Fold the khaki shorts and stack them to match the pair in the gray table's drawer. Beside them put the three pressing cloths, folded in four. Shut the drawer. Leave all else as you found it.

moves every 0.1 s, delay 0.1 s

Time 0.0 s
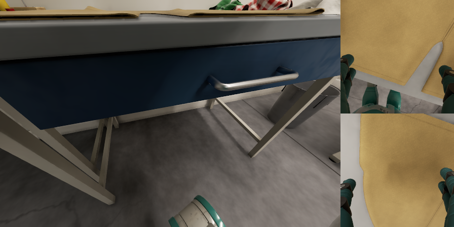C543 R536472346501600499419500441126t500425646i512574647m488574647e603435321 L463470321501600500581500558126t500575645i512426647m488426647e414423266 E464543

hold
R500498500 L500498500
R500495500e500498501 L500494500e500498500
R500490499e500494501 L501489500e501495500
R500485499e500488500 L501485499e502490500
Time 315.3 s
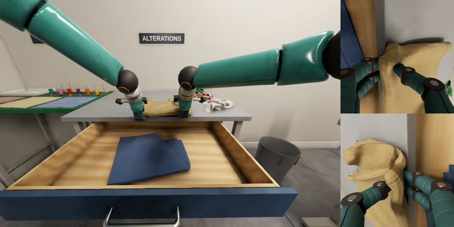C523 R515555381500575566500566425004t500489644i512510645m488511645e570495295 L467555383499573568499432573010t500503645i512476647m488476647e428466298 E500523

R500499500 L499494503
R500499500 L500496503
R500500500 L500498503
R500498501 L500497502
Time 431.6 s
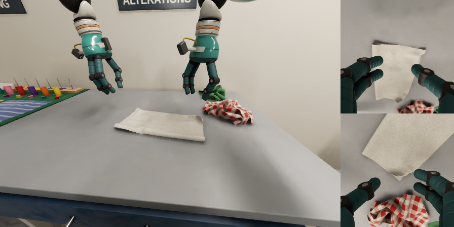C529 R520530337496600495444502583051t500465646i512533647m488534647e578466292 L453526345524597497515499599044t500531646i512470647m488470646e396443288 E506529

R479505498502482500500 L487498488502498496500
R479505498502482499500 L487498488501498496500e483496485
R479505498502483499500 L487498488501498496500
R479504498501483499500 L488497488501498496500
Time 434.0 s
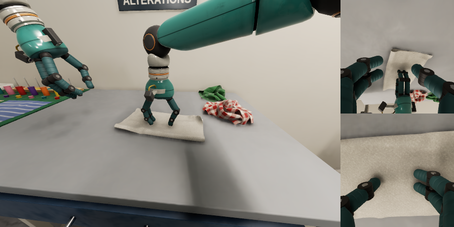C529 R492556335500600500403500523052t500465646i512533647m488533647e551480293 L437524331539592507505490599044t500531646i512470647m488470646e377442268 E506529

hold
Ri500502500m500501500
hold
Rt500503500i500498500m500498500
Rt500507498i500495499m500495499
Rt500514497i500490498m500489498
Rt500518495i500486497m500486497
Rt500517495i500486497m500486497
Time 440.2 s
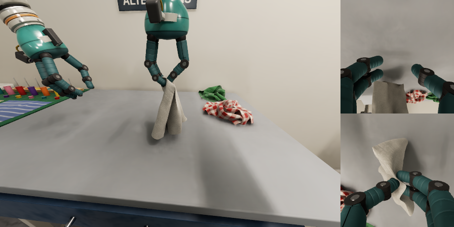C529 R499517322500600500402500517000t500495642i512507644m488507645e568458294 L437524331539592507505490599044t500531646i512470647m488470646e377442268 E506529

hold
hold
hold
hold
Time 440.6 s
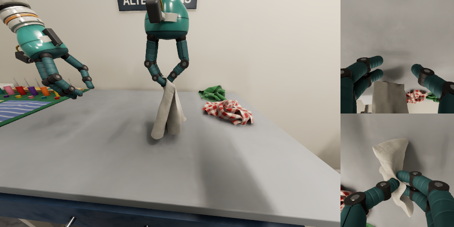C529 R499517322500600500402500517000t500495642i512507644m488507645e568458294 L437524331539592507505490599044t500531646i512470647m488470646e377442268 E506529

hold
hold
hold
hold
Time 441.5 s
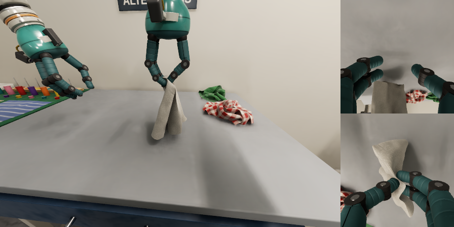C529 R501517318495600499401495515000t500495642i512507644m488507645e578460292 L438524331539592507505491599044t500531646i512470647m488470646e377442268 E506529

R524500465498497512500
R523500466497497512500
R523500467498497511500
R525502467498497511500
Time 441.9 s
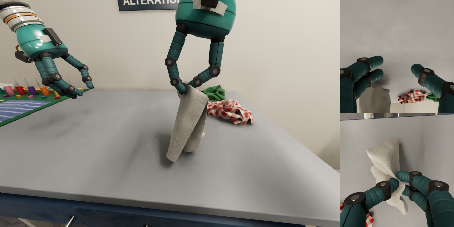C529 R511517303477597497403477512000t500495642i512507644m488507645e599463284 L437523331539592507505490599044t500531646i512470647m488470646e377442268 E506529

R526504469498497511500
R528508473499498511500
R530512477501499510500
R533516481502500510500e540502453
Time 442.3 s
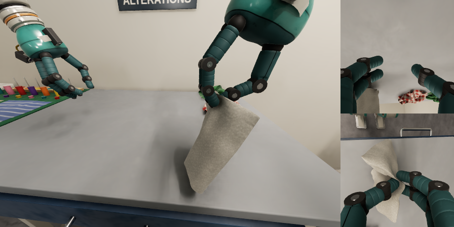C529 R523520290461592495408462509000t500495642i512507644m488507645e619467268 L437523331539592507505490599044t500531646i512470647m488470646e377442268 E506529

R534518483502501509500
R535519486503501508500
R536520490504501508500
R536520493504502507500
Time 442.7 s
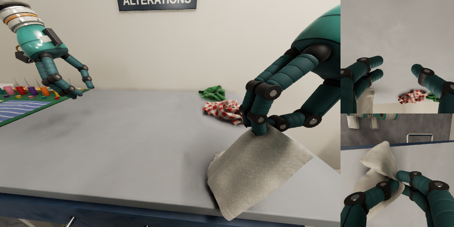C529 R537527283449586499414449508000t500495642i512507644m488507645e633466245 L437524331539592507505490599044t500531646i512470647m488470646e377442268 E506529

R535520494504502507500
R531519495503502506500
R527517496502501505500
R525516498501500504500
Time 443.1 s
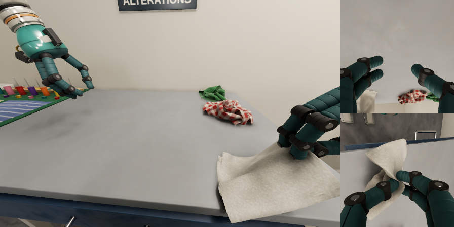C529 R551536281441580505420440508000t500495642i512507644m488507645e638461230 L437524331539592507505490599044t500531646i512470647m488470646e377442268 E506529

R524516498501500504500
R523516497501500504500
R522516497500500503500
R522517498500499503500
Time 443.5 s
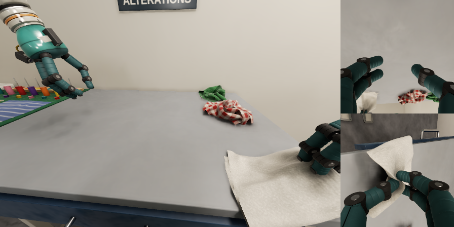C529 R562542280436576506424435507000t500495642i512507644m488507645e639460225 L437524331539592507505490599044t500531646i512470647m488470646e377442268 E506529

R521517498
R519517498500500502500
R518516498500500502500
R514512499
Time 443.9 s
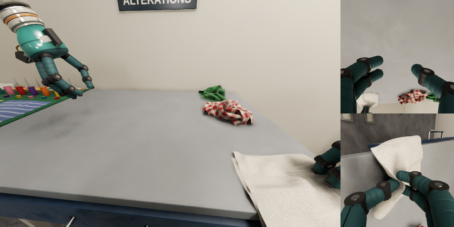C529 R571551279432573506427432507000t500495642i512507644m488507645e640463223 L437524331539592507505490599044t500531646i512470647m488470646e377442268 E506529

R510509500
R506507500
R504505499
R503503499
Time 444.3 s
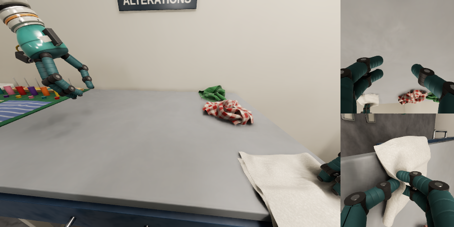C529 R574554279432573506427432507000t500495642i512507644m488507645e640464223 L437524331539592507505490599044t500531646i512470647m488470646e377442268 E506529

hold
hold
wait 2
E492503
E469509
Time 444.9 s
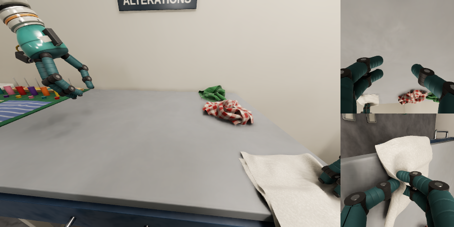C529 R575554279432573506427432507000t500495642i512507644m488507645e640464223 L437524331539592507505490599044t500531646i512470647m488470646e377442268 E506529

E442517
E425522
E431520
hold
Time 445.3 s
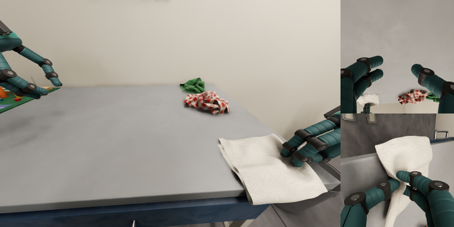C533 R561552295433573490427432490000t500495642i512507644m488507645e637463256 L415522313537592516482490598044t500531646i512470647m488470646e371441238 E492533

hold
hold
hold
hold
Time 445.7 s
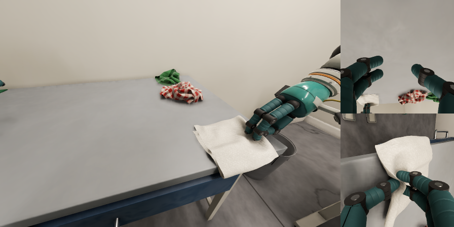C535 R553552301434573483429432482000t500495642i512507644m488507645e633462271 L406521304535592520471490595044t500531646i512470647m488470646e371440224 E486534

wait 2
R499499500t500517490i500485493m500484492
R498498499t500509495i500492496m500491495
R496496499t500494502i500504501m500504500
R497496499t500486504i500511502m500510502
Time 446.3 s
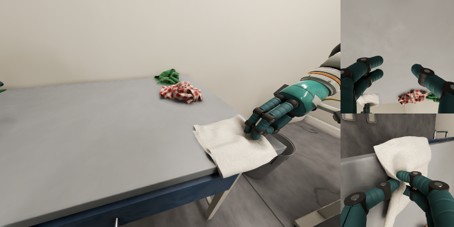C535 R552551301434573483429432482000t500495642i512507645m488507645e633462271 L406521304535592520471490595044t500531646i512470647m488470646e371440224 E486534

R504497501t500485504i500512502m500512502
R512499503
R518499505t500496501i500504501m500504501
R521497506t500497500i500503500m500503500
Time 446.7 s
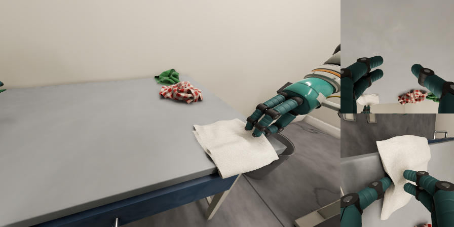C535 R557550302434573483429432482021t500481646i512518647m488518647e634460269 L406521304535592520471490595044t500531646i512470647m488470646e371440224 E486534

R519490505
R515485504t500499500
R509489502
R503496500
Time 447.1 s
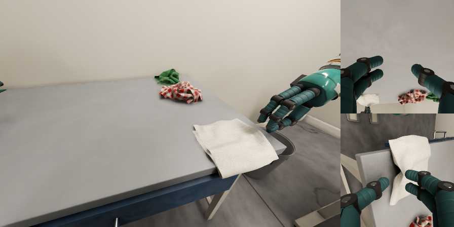C535 R563545304434573483429432482024t500479646i512520647m488520647e634454267 L406521304535592520471490595044t500531646i512470647m488470646e371440224 E486534

hold
hold
R497484509502500494500t500498500i500502500m500502500
R493468518503500487500
R491464523504499484500
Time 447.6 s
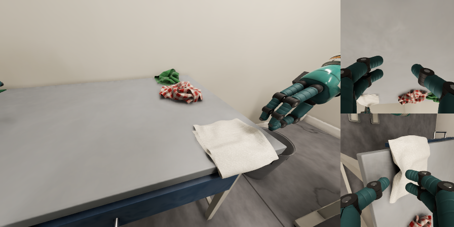C535 R562541306439578484425437480026t500478646i512521647m488521647e633450267 L406521304535592520471490595044t500531646i512470647m488470646e371440224 E486534

R489470525504499485500
R487478532505498486500e491512522
R484486538505496487500
R481492542505495487500
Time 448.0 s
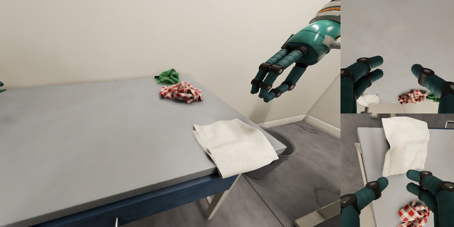C535 R558529319459590488414457474028t500477646i512522647m488522647e629455276 L406521304535592520471491595044t500531646i512470647m488470646e371440224 E486534

R480496543505494488500
R480497543505494488500
R480497544505494487500
R480497544505494487500e458510538
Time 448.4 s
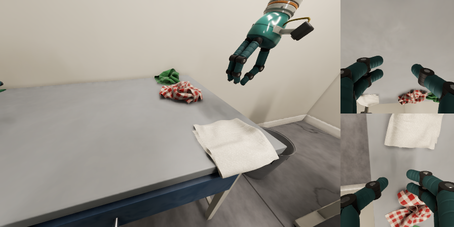C535 R550527338477597492410476463028t500477646i512522647m488522647e615466294 L406521304535592520471490595044t500531646i512470647m488470646e371440224 E486534

R480498543505494488500e456505534
R481500542505494489500e456504529
R483503540504494490500e456503525
R486507535503495493500
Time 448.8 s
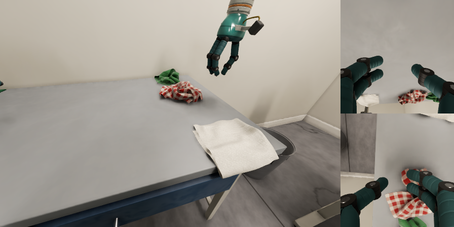C535 R542527357495600497411494454028t500477646i512522647m488522647e595468307 L406521304535592520471490595044t500531646i512470647m488470646e371440224 E486534

R488511531502497496500
R490515528502498499500
R491517527501498500500
R492517526501497500500
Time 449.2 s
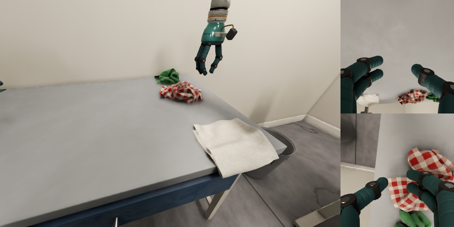C535 R537532371500600499414499450028t500477646i512522647m488522647e580471313 L406521304535592520471490595044t500531646i512470647m488470646e371440224 E486534

R492516524
R495510515
hold
hold
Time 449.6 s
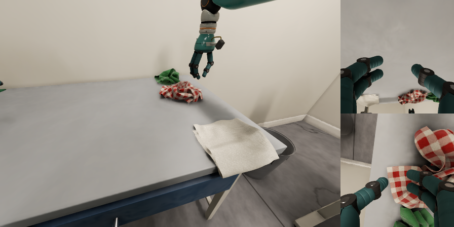C535 R534537379500600500415500448028t500477646i512522647m488522647e571473314 L406521304535592520471491595044t500531646i512470647m488470646e371440224 E486534

hold
hold
hold
R499513504500498500500
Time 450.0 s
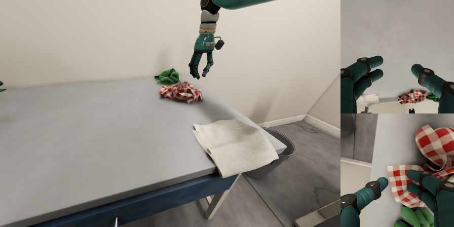C535 R534537379500600500415500448028t500477646i512522647m488522647e571473314 L406521304535592520471490595044t500531646i512470647m488470646e371440224 E486534

R499526508500496500500
R498531509500496500500
R498528509500497500500
R499522505
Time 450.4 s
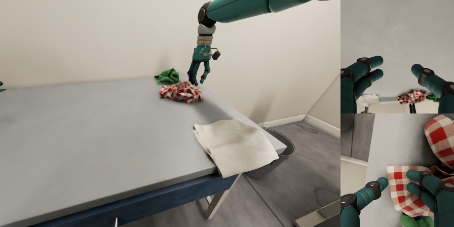C535 R533549383499600500418499443028t500477646i512522647m488522647e561479314 L406521304535592520471491595044t500531646i512470647m488470646e371440224 E486534

R499515502
R500508501
R500504500
R500502500
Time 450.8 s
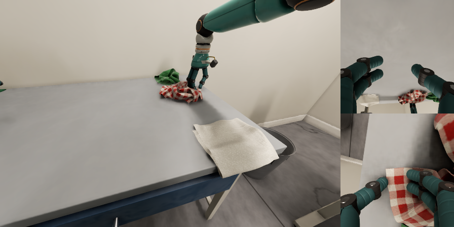C535 R533553383500600500418500443028t500477646i512522646m488522647e557481314 L406521304535592520471490595044t500531646i512470647m488470646e371440224 E486534

R500503500
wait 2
Rt500502499m500499500
Rt500506498i500496499m500496499
Rt500512496i500492498m500491498
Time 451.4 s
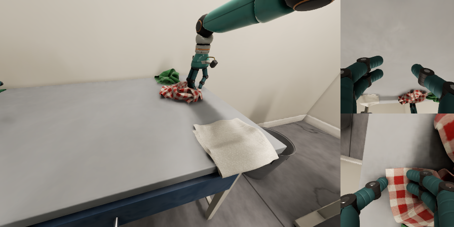C535 R533553383499600500418500443027t500478645i512522646m488522646e557481314 L406521304535592520471490595044t500531646i512470647m488470646e371440224 E486534

Rt500519492i500485495m500485495
Rt500522490i500483494m500482493
Rt500514495i500488497m500488496
Rt500503501i500496500m500496500
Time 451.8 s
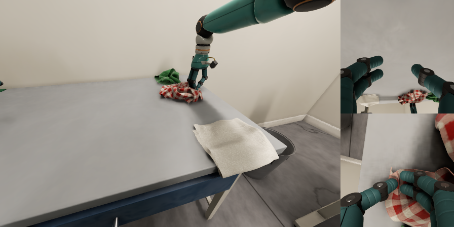C535 R533554383500600500418500443000t500496638i512509642m488508642e557481314 L406521304535592520471491595044t500531646i512470647m488470646e371440224 E486534

Rt500500502i500498501m500499501
Rt500498502i500499501m500499501
Rt500498502m500500501
Rt500497502i500501501m500501501
Rt500501501i500498500m500498500
hold
Rt500507497i500495498m500494498
Rt500510495i500492497m500492497
